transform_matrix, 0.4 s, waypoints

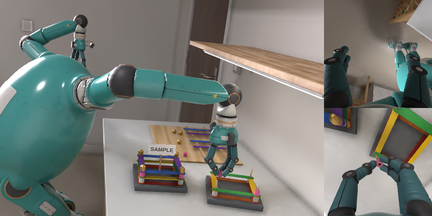R 295 -673 108, 4 0 -100, 97 -22 4, 5, tips 0 -11 145, 12 11 146, -12 11 146. L 264 390 236, 0 -1 -100, 0 -100 1, 126, tips 0 75 145, 12 -74 147, -12 -74 147. Base. Camera -450 -1351 537, 58 78 -25, 82 -57 11
right matrix: 0.224 0.974 0.039 0.295 0.975 -0.224 -0.002 -0.673 0.006 0.039 -0.999 0.108; gripper: 0.005; thumb: 0.000 -0.011 0.145; index: 0.012 0.011 0.146; middle: -0.012 0.011 0.146
left matrix: 1.000 -0.002 -0.003 0.264 -0.002 -1.000 -0.011 0.390 -0.003 0.011 -1.000 0.236; gripper: 0.126; thumb: 0.000 0.075 0.145; index: 0.012 -0.074 0.147; middle: -0.012 -0.074 0.147
base: 0.000 0.000 0.000

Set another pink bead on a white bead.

right matrix: 0.225 0.974 0.038 0.288 0.974 -0.225 -0.008 -0.687 0.001 0.039 -0.999 0.102; gripper: 0.000; thumb: 0.000 -0.004 0.142; index: 0.012 0.006 0.144; middle: -0.012 0.005 0.144
left matrix: 1.000 0.000 0.000 0.265 0.000 -1.000 0.000 0.390 0.000 0.000 -1.000 0.236
